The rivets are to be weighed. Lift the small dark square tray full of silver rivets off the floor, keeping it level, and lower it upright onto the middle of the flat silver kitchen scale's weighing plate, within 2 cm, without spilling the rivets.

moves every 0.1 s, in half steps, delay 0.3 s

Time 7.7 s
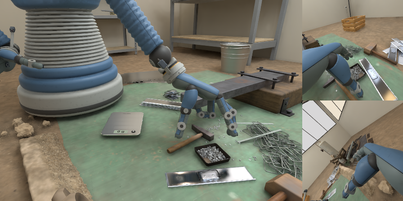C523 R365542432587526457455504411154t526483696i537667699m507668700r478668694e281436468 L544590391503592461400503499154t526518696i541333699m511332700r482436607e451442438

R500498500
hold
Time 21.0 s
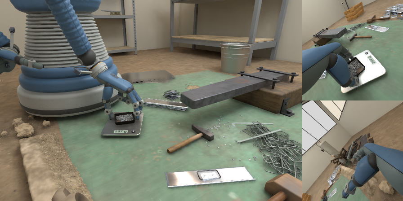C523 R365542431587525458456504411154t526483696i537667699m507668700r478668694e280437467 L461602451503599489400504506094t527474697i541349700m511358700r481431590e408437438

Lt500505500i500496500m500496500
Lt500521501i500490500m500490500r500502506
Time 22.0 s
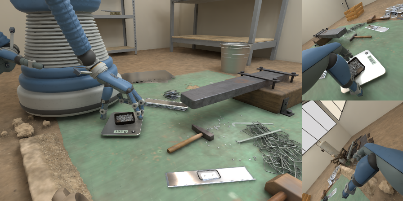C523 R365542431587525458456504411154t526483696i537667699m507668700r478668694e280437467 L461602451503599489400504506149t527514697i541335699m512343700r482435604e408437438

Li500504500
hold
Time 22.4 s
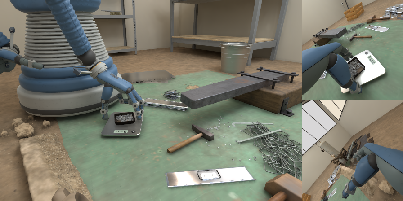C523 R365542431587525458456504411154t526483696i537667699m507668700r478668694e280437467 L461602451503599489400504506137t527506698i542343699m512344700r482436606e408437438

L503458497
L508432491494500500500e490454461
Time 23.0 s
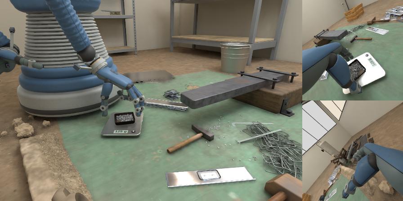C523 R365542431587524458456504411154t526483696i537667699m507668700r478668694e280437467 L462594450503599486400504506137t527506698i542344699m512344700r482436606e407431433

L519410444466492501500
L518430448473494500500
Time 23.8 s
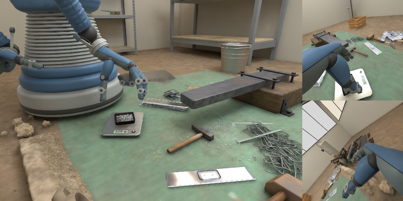C523 R365542431587525458456504411154t526483696i537667699m507668700r478668694e280437467 L466571437503593464400503500137t527506698i542344699m512344700r482436606e406419424

hold
hold
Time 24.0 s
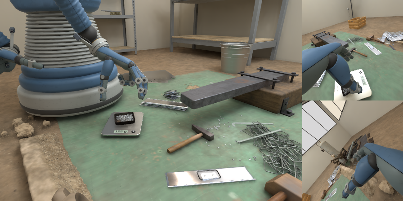C523 R365542431587525458456504411154t526483696i537667699m507668700r478668694e280437467 L466571436503593463400503500137t527506698i542344699m512344700r482436606e406419424

hold
hold
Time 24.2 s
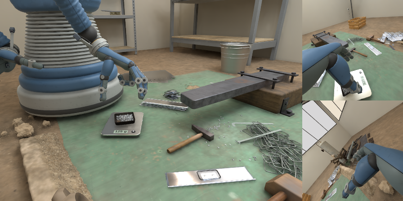C523 R365542431587525458456504411154t526483696i537667699m507668700r478668694e280437467 L466571436503593463400503500137t527506698i542344699m512344700r482436606e406419424

hold
hold
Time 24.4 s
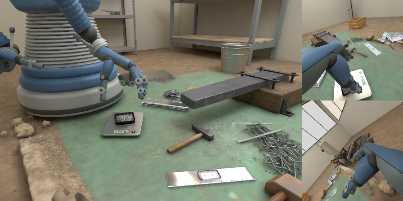C523 R365542431587525458456504411154t526483696i537667699m507668700r478668694e280437467 L466571436503593463400503500137t527506698i542344699m512344700r482436606e406419424

hold
hold
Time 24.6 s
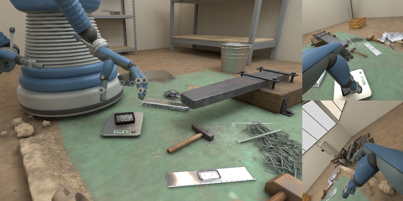C523 R365542431587525458456504411154t526483696i537667699m507668700r478668694e280437467 L466571436503593463400503500137t527506698i542344699m512344700r482436606e406419424

hold
hold
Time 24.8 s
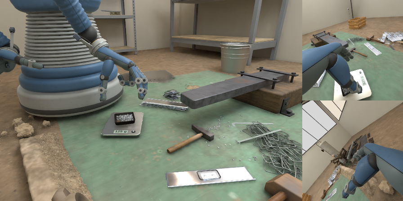C523 R365542431587525458456504411154t526483696i537667699m507668700r478668694e280437467 L466571436503593463400503500137t527506698i542344699m512344700r482436606e406419424

done
